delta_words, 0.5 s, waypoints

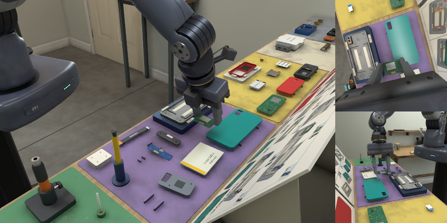R 92 391 574, 22 94 26, 76 0 -65, 50. Base. Camera 449, -1 55 83, 100 1 0

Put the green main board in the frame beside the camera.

R right 11 down 7 away 118 cw 1 close 5 B500500500
